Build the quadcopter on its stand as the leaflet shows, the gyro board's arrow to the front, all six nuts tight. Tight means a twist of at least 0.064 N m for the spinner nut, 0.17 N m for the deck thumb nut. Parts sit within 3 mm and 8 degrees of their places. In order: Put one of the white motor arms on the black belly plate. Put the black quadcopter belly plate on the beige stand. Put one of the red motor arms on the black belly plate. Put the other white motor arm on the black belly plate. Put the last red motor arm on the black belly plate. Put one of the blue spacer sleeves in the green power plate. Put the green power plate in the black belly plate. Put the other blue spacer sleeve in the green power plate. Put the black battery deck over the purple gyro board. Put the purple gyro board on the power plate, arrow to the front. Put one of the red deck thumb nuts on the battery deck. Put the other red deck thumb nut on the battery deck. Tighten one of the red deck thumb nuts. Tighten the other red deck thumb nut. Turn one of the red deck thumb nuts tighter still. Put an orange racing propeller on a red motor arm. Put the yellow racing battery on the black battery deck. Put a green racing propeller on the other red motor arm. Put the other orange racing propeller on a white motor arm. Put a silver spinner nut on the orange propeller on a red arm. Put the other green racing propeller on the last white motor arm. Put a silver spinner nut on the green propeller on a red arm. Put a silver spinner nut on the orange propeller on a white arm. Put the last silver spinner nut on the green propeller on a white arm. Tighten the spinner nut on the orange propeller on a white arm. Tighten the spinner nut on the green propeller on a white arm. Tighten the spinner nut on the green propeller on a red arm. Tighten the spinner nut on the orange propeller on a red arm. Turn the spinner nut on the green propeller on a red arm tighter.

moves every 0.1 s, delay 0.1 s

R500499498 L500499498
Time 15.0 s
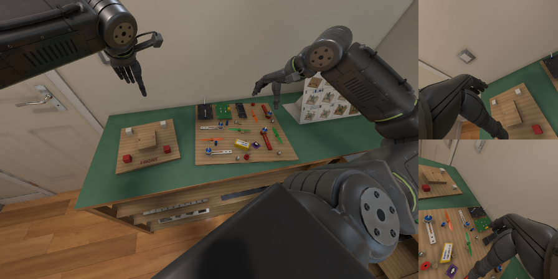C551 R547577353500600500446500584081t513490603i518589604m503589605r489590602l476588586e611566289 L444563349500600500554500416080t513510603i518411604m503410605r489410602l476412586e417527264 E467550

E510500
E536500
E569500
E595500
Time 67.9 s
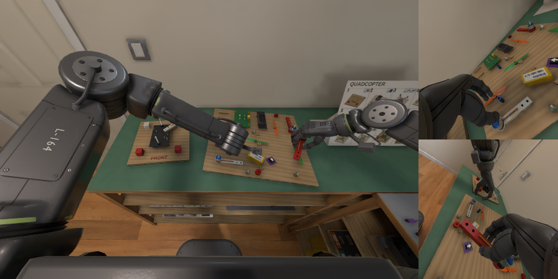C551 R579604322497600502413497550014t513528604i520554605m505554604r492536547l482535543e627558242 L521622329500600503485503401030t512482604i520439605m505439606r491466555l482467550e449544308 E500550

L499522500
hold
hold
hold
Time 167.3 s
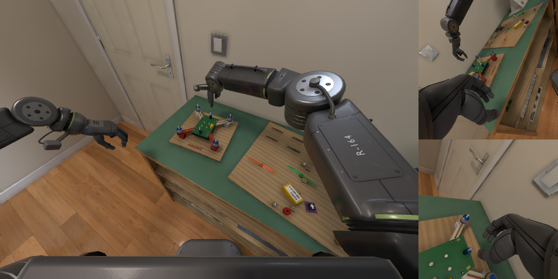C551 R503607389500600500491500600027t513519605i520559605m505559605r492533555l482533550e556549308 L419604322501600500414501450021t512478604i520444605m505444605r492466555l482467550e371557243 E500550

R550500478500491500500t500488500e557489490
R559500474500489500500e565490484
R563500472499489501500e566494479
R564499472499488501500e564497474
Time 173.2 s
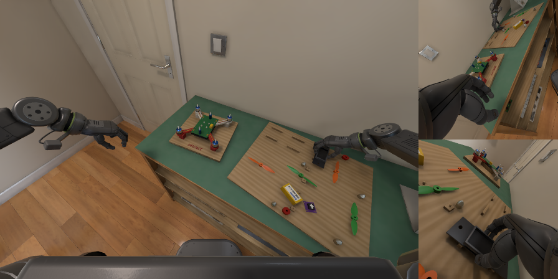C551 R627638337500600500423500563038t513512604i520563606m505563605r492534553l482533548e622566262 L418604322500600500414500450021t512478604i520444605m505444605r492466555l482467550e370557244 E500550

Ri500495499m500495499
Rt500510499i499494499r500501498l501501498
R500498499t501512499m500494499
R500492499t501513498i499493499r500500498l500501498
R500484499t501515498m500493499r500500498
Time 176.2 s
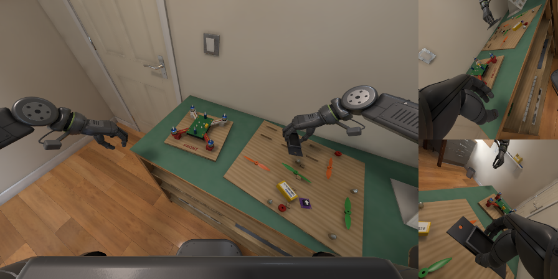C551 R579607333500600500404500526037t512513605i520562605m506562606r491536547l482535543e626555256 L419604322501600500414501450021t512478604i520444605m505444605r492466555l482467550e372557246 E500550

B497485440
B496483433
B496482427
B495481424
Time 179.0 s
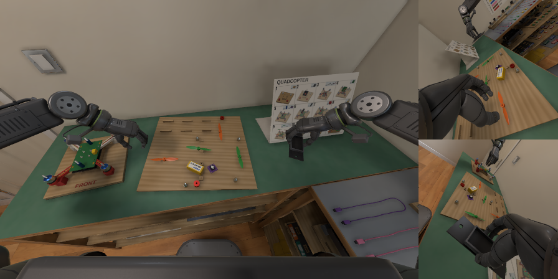C551 R578604324501600500411500545037t513513605i520562605m506562606r491536547l482535543e627556248 L443604322500600500400500493031t512482604i520439605m505439605r492466555l482467550e375553262 E500550

R500495487500509501500 L565502498500535499500
L565503498500534499500
Rt500515498m499492498 L565503498501534499500
R499499498 L565503497501535499500e550501555
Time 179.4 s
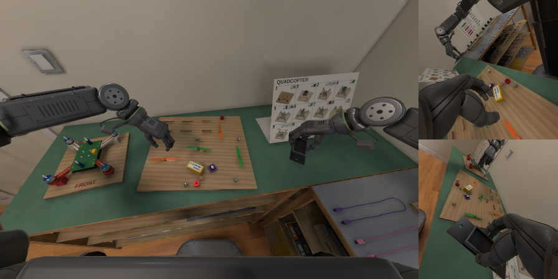C551 R578603322500600500414500550037t513513605i520562605m505562606r491536547l482535543e627557244 L465605322500600500406500534031t512482604i520439605m505439605r492466555l482467550e388550282 E500550

L565502497501535499500e558500553
L564502497500535499500e564501549
L564504497500534500500
L560513497500532500500
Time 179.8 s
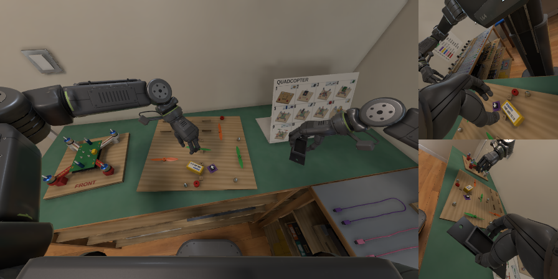C551 R578603322500600500413500550037t513513605i520562605m505562606r491536547l482535543e627557244 L485607321500600499425500566031t512482604i520439605m505439605r492466555l482467550e409551299 E500550

L555524497501529499500e568514529
L540538498501521499500e557514520
L525546498501514499500e539517511
L510543499
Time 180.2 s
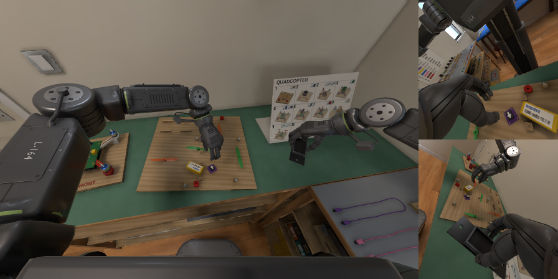C551 R578604322500600500413500550037t513513605i520562605m505562606r491536547l482535543e627557243 L501618321500600499447501585031t512482604i520439605m505439605r492466555l482467550e429556307 E500550

L502533499
L499519499
hold
L499502499
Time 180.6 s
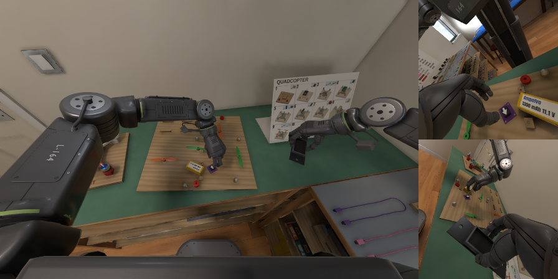C551 R578603322500600500413500550037t513513605i520562605m505562606r491536547l482535543e627557243 L502627321500600499449501586031t512482604i520439605m505439605r492466555l482467550e432561308 E500550

hold
hold
hold
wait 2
L499507499
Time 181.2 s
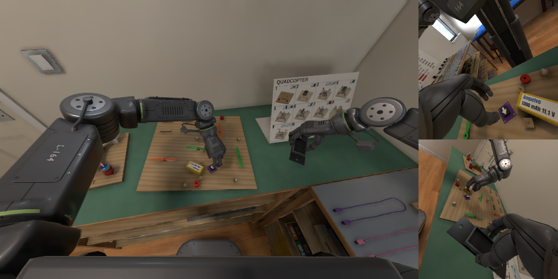C551 R578603322500600500413500550037t513513605i520562605m505562606r491536547l482535543e627557243 L502627321500600500449500586031t512482604i520439605m505439605r492466555l482467550e431561308 E500550

L498515499
L498521499
L498522499
L498520499501501500500e505509500
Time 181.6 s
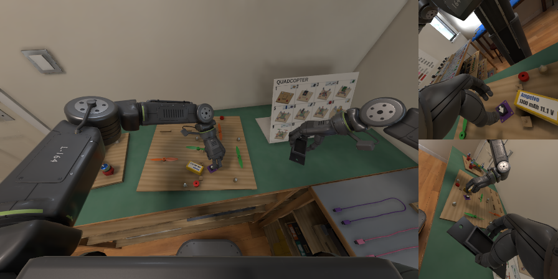C551 R578603322500600500413500550037t513513605i520562605m505562606r491536547l482535543e627557243 L502633321500600500449500586031t512482604i520439605m505439605r492466555l482467550e432565308 E500550

L499518499
L499516499
Rt499515498m500493498 L499514499
L499509499
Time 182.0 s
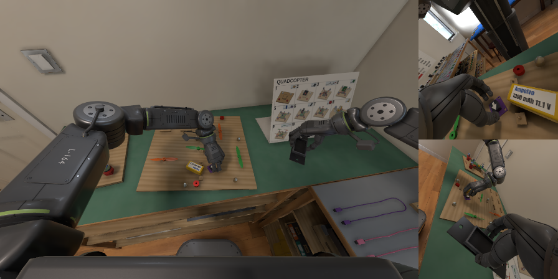C551 R578603322500600500413500550037t513513605i520562605m505562606r491536547l482535543e627557243 L502638321500600500450500586031t512482604i520439605m505439605r492466555l482467550e433567308 E500550

hold
hold
R499499499 Lt500497500i500502500m500503500
Rt502515498 Lt500491500i500508500m500509500
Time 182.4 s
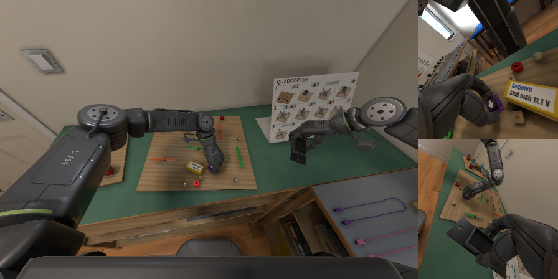C551 R578603322500600500413500550037t511512605i520561605m505562606r491536547l482535543e627557244 L502640321500600500450500586030t512482604i520439605m505439605r492466555l482467550e434568308 E500550

Lt500493500i500507500m500506500
Lt501494499i499502500m500502499
Lt500501500i500501500m500502500
Lt500501500m500501500
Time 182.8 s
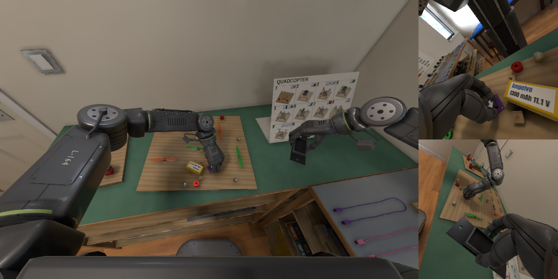C551 R578603322500600500413500550037t512512605i520561605m505562605r491536547l482535543e627557244 L502640321500600500450500586019t513476604i520444605m505444605r492466555l482467550e434568308 E500550

Lt500496499i500503499m500504499
Lt501490498i499505499m500505498r500500498l500500498
Lt501488497i499505499m500505498
Lr500500497l501500498
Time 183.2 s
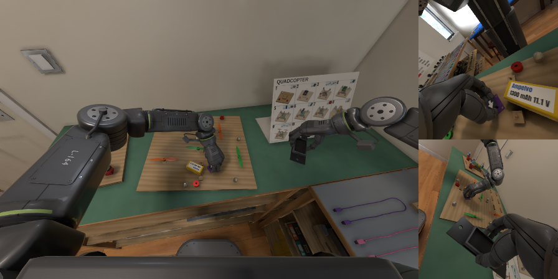C551 R578603322500600500413500550037t512512605i520561605m505562605r491536547l482535543e627557244 L502640321500600500450500586016t513475604i520446605m505446605r492466554l482467549e434568308 E500550

Li499506498m500506498l501500498
Lr500500498
Lr500500498l500500498
hold
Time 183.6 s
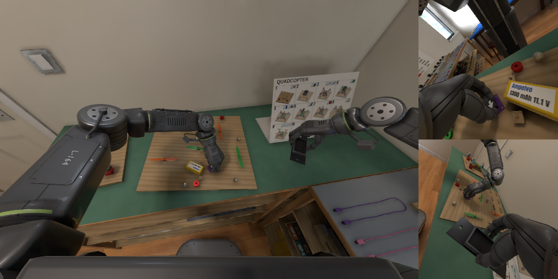C551 R578603322500600500413500550037t512512605i520561605m505562605r491536547l482535543e627557244 L502640321500600500450500586016t513475604i520446605m506447605r492466551l482467546e434568308 E500550

L499499498t501489497i500505499r500500498l500500498
L499493499
Rt502516498 L499485499r500499498l500499498
L499478499
L499472499e497483501
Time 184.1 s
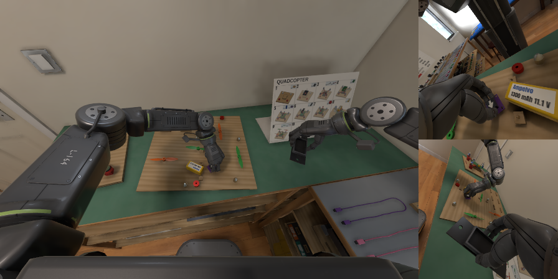C551 R578603322500600500413500550036t512513605i520561605m505562605r491536547l482535543e627557244 L502637321500600501449500586016t513475604i520446605m506447605r492466549l482466544e433566308 E500550

L499461499e496477501
L499451499r499499499l500499499e494472501
L499444499e494470499
L499444499e495470498
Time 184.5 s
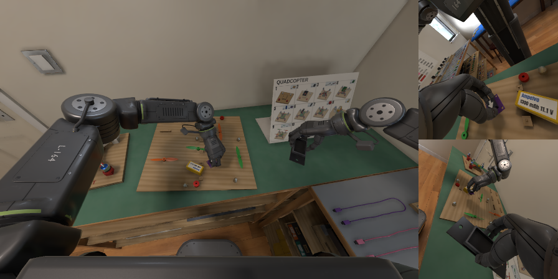C551 R578604322500600500413500550036t513513605i520562605m505562606r491536547l482535543e627557244 L502624321500600501449499586016t513475604i520446605m506447605r492465548l482465543e430557308 E500550

L499453499
L499465499
L499480499
hold
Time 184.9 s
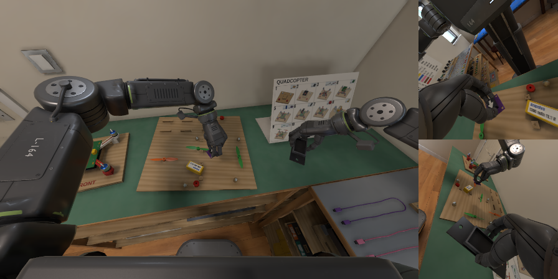C551 R578603322500600500413500550036t513513605i520562605m505562606r491536547l482535543e627557244 L502608321500600501449499586016t513475604i520446605m506447605r491465547l482465543e429550307 E500550

hold
hold
B500501501
B499506508
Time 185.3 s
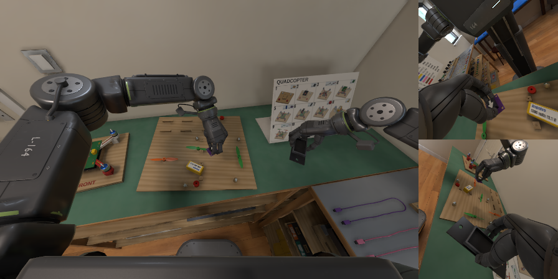C551 R578603322500600500413500550036t513513605i520562605m505562606r491536547l482535543e627557244 L502607321500600500449500586016t513475604i520446605m506447605r491465547l482465543e429550307 E500550

B498517520
B496530535
B494541548
B493549559
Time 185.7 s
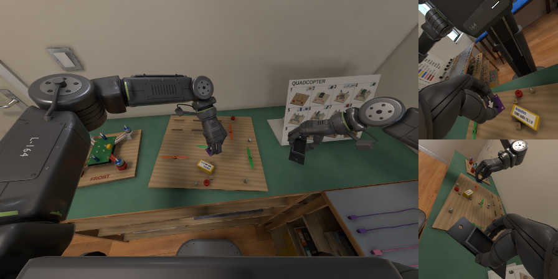C551 R577603322499600500413500550036t513513605i520562605m505562605r491536547l482535543e629557241 L500607321500600500450500586016t513475604i520446605m506447605r491465547l482465543e432550308 E500550

R497498498500500499500 B492556566
B490560571
B489561573
B490559572
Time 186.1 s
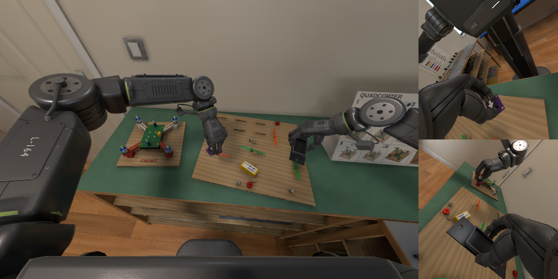C551 R578603321500600500413500550036t513513605i520562605m505562606r491536547l482535543e627557243 L501607321500600500449500586016t513475604i520446605m506447605r491465547l482465543e429550306 E500550

B491555566
B492549558
B494540548
L502499498 B496529535
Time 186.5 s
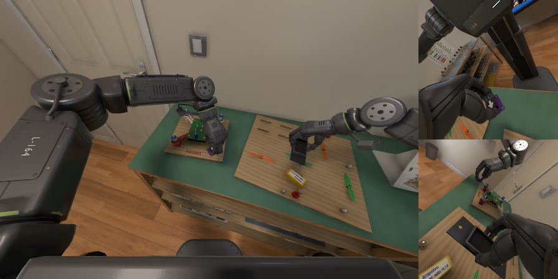C551 R579603321501600500413501550036t513513605i520562605m505562606r491536547l482535543e629557243 L502607321501600500450500586016t513475604i520446605m506447605r491465547l482465543e431550307 E500550

R503500499 B498516520
hold
hold
hold
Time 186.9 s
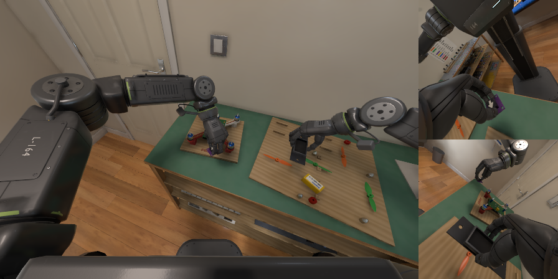C551 R578603322500600500413500550036t513513605i520562605m505562606r491536547l482535543e627557244 L502607321500600500450500586016t513475604i520446605m506447605r491465547l482465543e430550307 E500550

hold
hold
L496499503500494500500
L500499509500486500500
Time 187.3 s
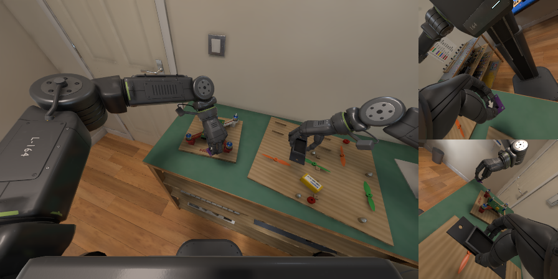C551 R578603322500600500413500550036t513513605i520562605m505562606r491536547l482535543e628557244 L502607322500600500446500584016t513475604i520446605m506447605r491465547l482465543e429550307 E500550

L502500517500476500500
L501500524500468500500e488496496
L500499528500462499500
L499499530501459499500
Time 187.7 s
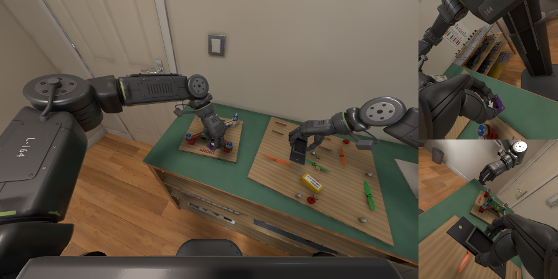C551 R578603322500600500413500550036t513513605i520562605m505562606r491536547l482535543e627557244 L502607329499600500422500563016t513475604i520446605m506447605r491465547l482465543e425549306 E500550

L500499530501458499500
L500499530501458500500e492488496
L501499530501458500500e496483496
L500498531501458500500e500479496
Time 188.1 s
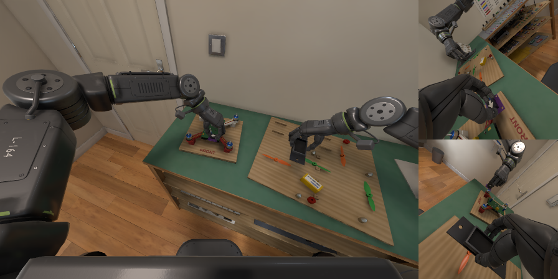C551 R578603322500600500413500550036t513513605i520562605m505562606r491536547l482535543e627557244 L503607340499600500402499518016t513475604i520446605m506447605r491465547l482465543e422546305 E500550

L500499531501458499500e506475496
L500498530501458499500
L500499530501458499500
L501498530501458500500e527470498
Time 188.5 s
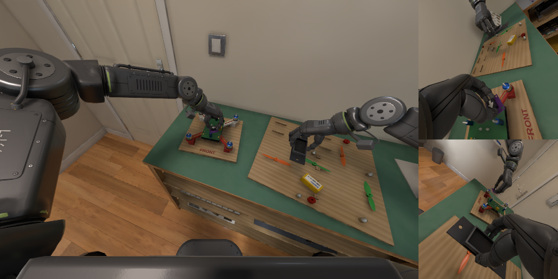C551 R578603322500600500413500550036t513513605i520562605m505562606r491536547l482535543e627557244 L503607352500600499408499462016t513475604i520446605m506447605r491465547l482465543e426536303 E500550

L501499531501458500500e533473498
L501499530501458500500e538477498
L501500530501458500500e541482498
L501502530502458500500e540492501
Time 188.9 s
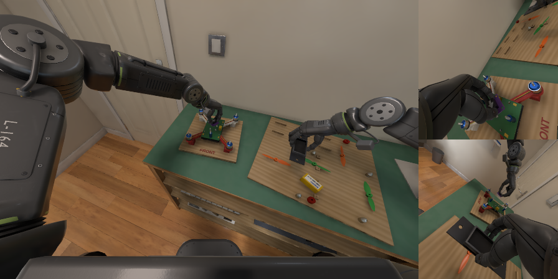C551 R578603322500600500413500550036t513513605i520562605m505562606r491536547l482535543e627557244 L504607362500600499433499426016t513475604i520446605m506447605r491465547l482465543e437528303 E500550

L501515528502461500500e537509506
L500529525502466500500e532524510
L500535517502477500500e520532511
L500532508e509531510
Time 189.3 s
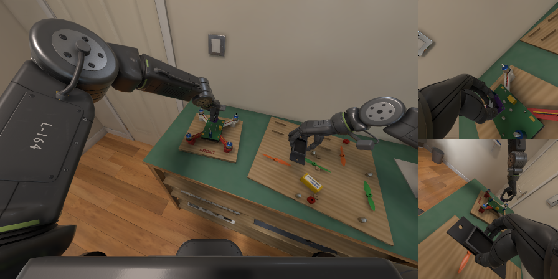C551 R578603322500600500413500550036t513513605i520562605m505562606r491536547l482535543e627557244 L504615371500600499468499405016t513475604i520446605m506447605r491465547l482465543e447533305 E500550

L499521502501495500500e501523507
L498512499e498516505
L498505499e496512503
Rt501515497 L499504499501500500500e497511503
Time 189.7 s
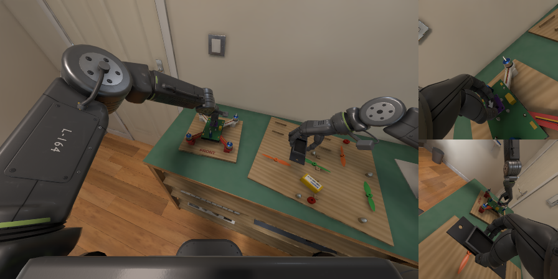C551 R578603322500600500413500550036t513513605i520562605m505562606r491536547l482535543e627557244 L504622372500600500472500404016t513475604i520446605m506447605r491465547l482465543e447540307 E500550

L499503499e495510502
L499502499e497510503
L499502499e496510502
L499501499e496510502
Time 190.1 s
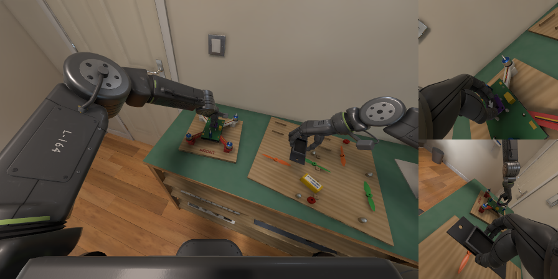C551 R578603322500600500413500550036t513513605i520562605m505562605r491536547l482535543e627557244 L504622372500600500472500404016t513475604i520446605m506447605r491465547l482465543e445542308 E500550

L498501499e495510502
L499501498e497509502
L499501498e498506501
hold
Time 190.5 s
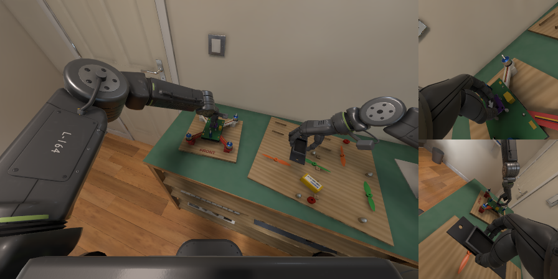C551 R578603322500600500413500550036t513513605i520562605m505562605r491536547l482535543e627557244 L504623372500600500472500404016t513475604i520446605m506447605r491465547l482465543e443545308 E500550

hold
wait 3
Lt502489497m499505499r500499499
L498499499
hold
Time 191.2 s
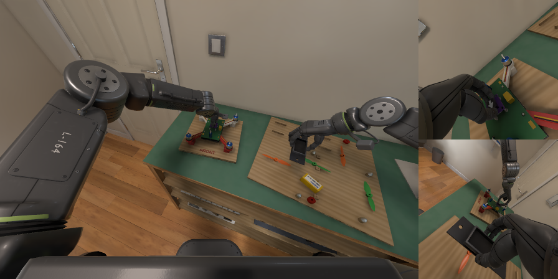C551 R578603322500600500413500550036t513513605i520562605m505562605r491536547l482535543e627557244 L504623372500600500472500404016t513475604i520446605m505447605r491464547l482465543e443545308 E500550

hold
hold
hold
L498500499500501500500
L498501499e496508501
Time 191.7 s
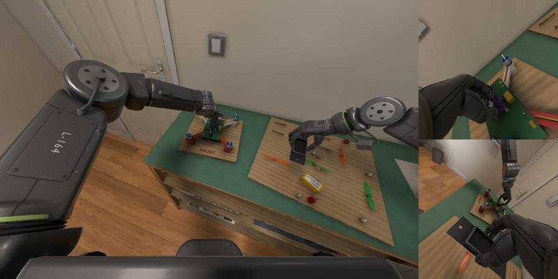C551 R578603322500600500413500550036t513513605i520562605m505562605r491536547l482535543e627557244 L504623372500600500471500404016t513475604i520446605m505447606r491464547l482465543e443545308 E500550

L498503499e496512502
L498504498500501500500e495513502
L499505498e496512501
L499505498t500489497e497511501
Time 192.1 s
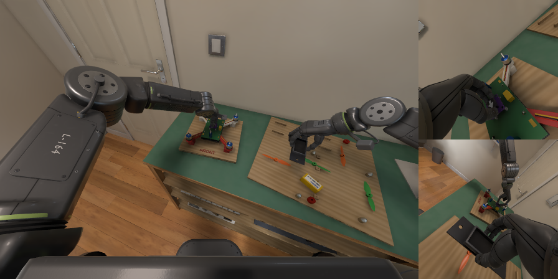C551 R578603322500600500413500550036t513513605i520562605m505562605r491536547l482535543e627557244 L504625371500600500470500404016t513475604i520446605m505447606r491464547l482465543e441549309 E500550

L499505499e497513501
L499505499
hold
hold
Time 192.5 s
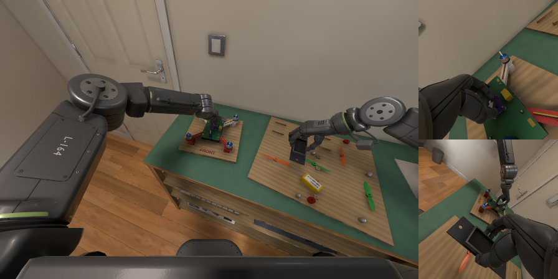C551 R578603322500600500413500550036t513513605i520562605m505562605r491536547l482535543e627557244 L504627372500600500470500405016t513475604i520446605m505447606r491464547l482465543e440552309 E500550

hold
hold
Lt500495499i499503499m500503499
Lt501500500i500501500m500501500
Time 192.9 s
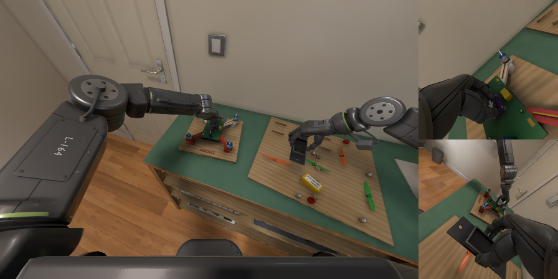C551 R578603322500600500413500550036t513513605i520562605m505562605r491536547l482535543e627557244 L504627372500600500470500405016t513475604i520446605m505447606r491464547l482465543e440552309 E500550

Lt500501500i500499500m500499500
Lt500501500i500498500m500498500
Lt500502500i500497500m500497500
Lt500502500i500497500m500497500
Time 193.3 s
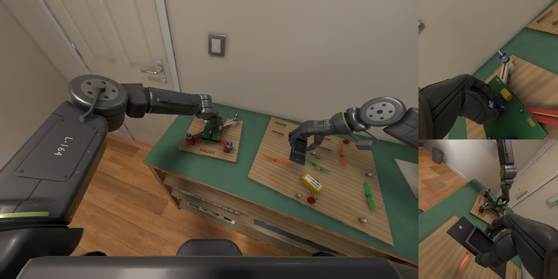C551 R578603322500600500413500550036t513513605i520562605m505562605r491536547l482535543e627557244 L504627372500600500470500405020t513477605i520444605m505444606r491464547l482465543e440552309 E500550

Lt500504500i500496500m500495500r500501503l500501503
Lm500496499
Lr500502506l501502505
Lr500501503l500500503
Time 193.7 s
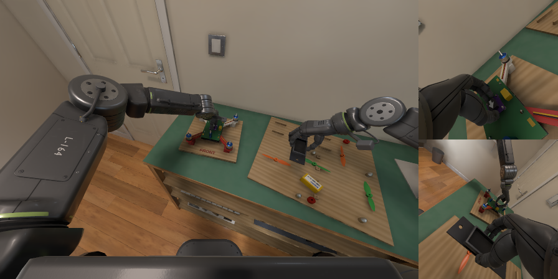C551 R578603322500600500413500550036t513513605i520562605m505562605r491536547l482535543e627557244 L504627372500600500470500405028t513481605i520440605m505440605r492466551l482467547e440552309 E500550

R494499502 L499495499t500501500
R486500507500499500500 L499485499r500500502l500500501e494500499
R473500516501498500500 L496472497l500500501e487495498
R459501525501496500500 L492459495500502500500e482485496
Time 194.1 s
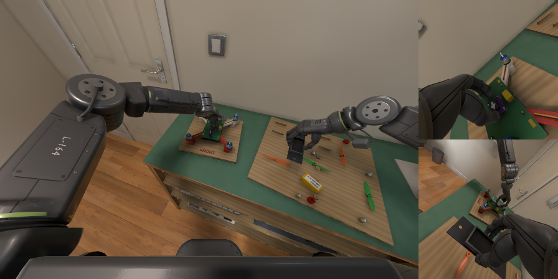C551 R572604326500600500413500549036t513513605i520562605m505562605r491536547l482535543e626556248 L503621371500600500470500405029t513481605i520440605m505440605r492466554l482466548e438551309 E500550

R449501532502495500500 L481454490500504500500r500500502l500500501e473476493
R443501535502495501500 L468457482500508500500e459474488
R441501535502495501500 L455467474499511500500e444478481
R440501535502495501500 L446480468499513500500e439486477
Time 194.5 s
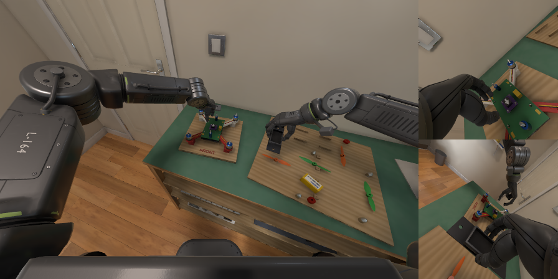C551 R554604338499600501410499543036t513513605i520562605m505562605r491536547l482535543e619553267 L492607365500600501461501408029t513481605i520440605m505439605r492466555l481466549e424542305 E500550

R440501536503495500500 L442490466499514500500e437493472
R440502537503495501500 L441495465499515500500e438498467
R441502537503495501500 L441497465499515500500e441502463
R441502537503495501500 L441497465499515500500e444504459
